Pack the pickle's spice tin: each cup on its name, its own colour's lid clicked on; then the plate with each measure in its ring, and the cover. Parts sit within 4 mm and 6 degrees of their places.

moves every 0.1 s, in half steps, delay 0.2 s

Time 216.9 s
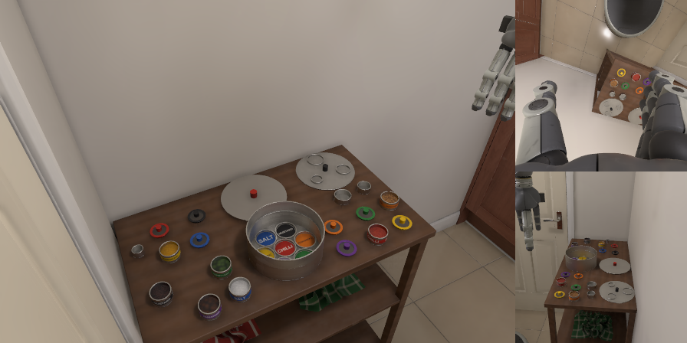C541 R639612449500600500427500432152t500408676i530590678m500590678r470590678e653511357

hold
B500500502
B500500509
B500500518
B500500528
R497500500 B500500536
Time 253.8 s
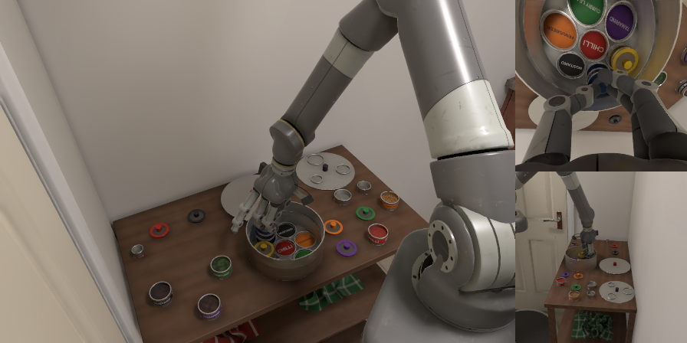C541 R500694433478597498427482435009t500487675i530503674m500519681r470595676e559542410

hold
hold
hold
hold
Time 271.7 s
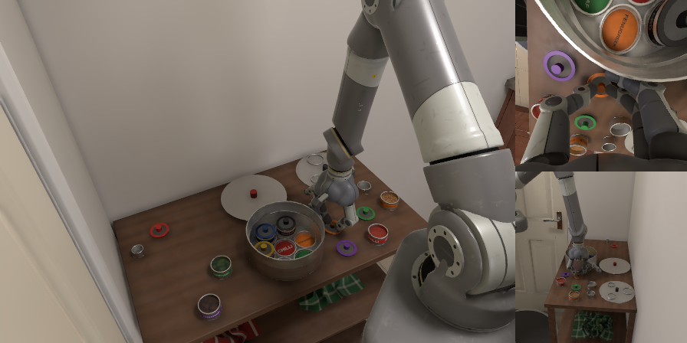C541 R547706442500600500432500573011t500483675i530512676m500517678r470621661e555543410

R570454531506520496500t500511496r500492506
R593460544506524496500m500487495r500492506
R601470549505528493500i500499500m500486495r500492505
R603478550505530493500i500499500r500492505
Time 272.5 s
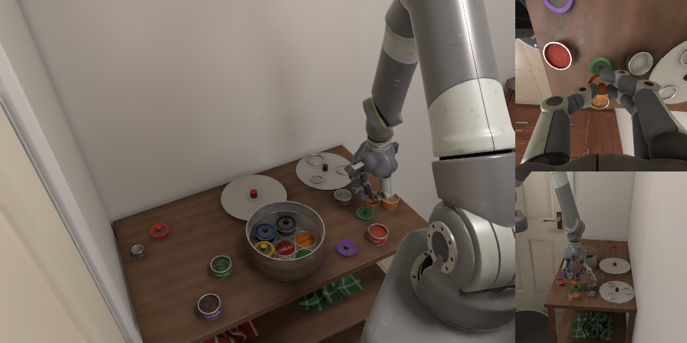C541 R580693458509599505459499591010t500484675i530506674m500517678r470604672e567538408

R536504517503508497500r500496502
R518504509501504498500
R506502502501502498500
Ri500499500m500484494r500497501
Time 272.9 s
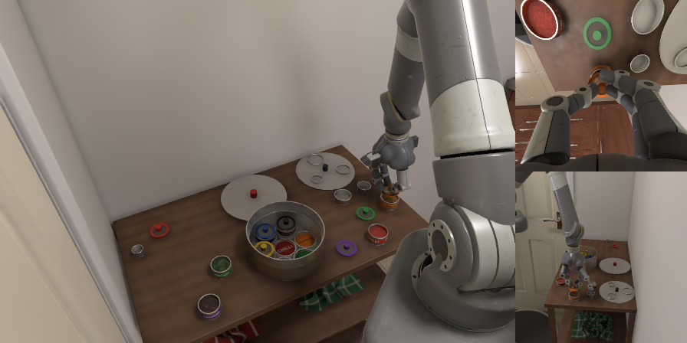C541 R592693464512599506469498595010t500484675i530506674m500518678r470598675e569540410

hold
hold
hold
R497510501
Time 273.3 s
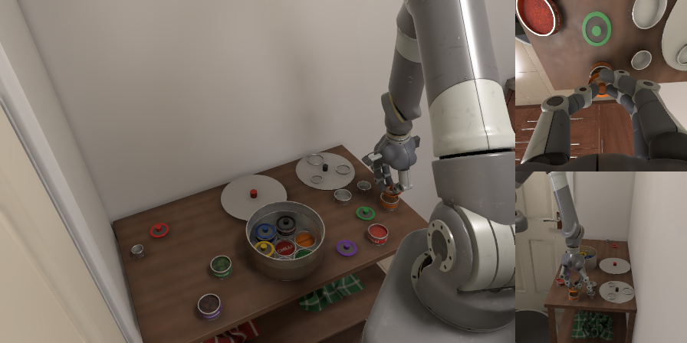C541 R592693464512599507469498595010t500484675i530505674m500518678r470595676e568540410

R497520501
R499524502
R500522500
R500516500
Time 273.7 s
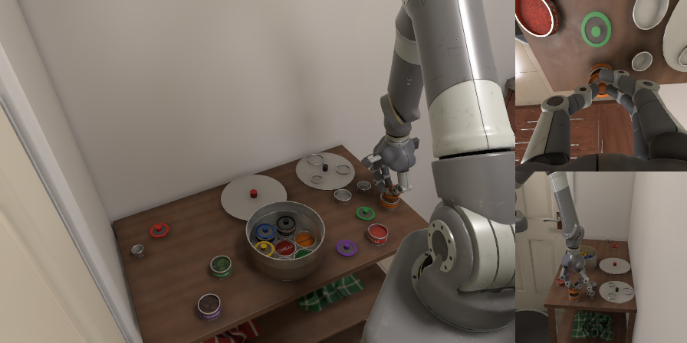C541 R591696464513599507469498595010t500484675i530505674m500518678r470595676e568543412

R499508497
R497504497499500502500
R496502499499500504500
R502504501497500509500
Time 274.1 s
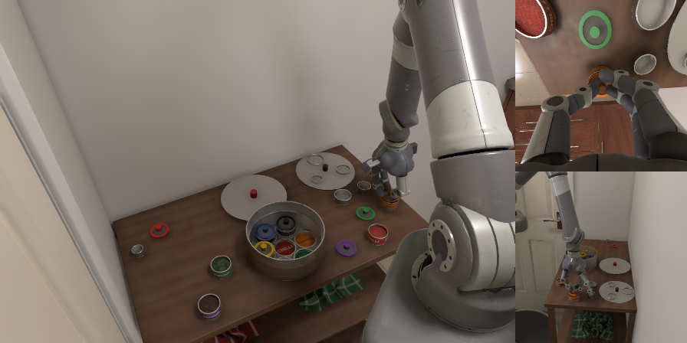C541 R591699464512599506469498595010t500484675i530505674m500518678r470595676e569544413

R504504501495500515500
R508504503496500516500
R506504502497500514500
R502502501497500509500
